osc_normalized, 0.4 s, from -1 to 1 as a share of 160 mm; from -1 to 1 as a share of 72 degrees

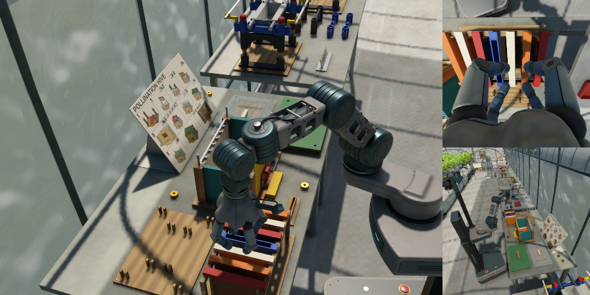R 552 215 191, -1 -1 -100, 87 49 -1, 44, tips 0 -30 157, 33 0 158, 0 32 158, -33 0 158. Base. Camera 485 931 1061, 10 -77 -62, -99 -7 -7

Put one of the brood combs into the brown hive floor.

[0.082, 0.344, -0.178, 0.000, 0.000, 0.000, 0.69, 0.000, 0.038, -0.009, -0.046, 0.000, -0.018, 0.000, -0.044, -0.018, 0.043, 0.000, -0.018, 0.000, 0.000, 0.000]
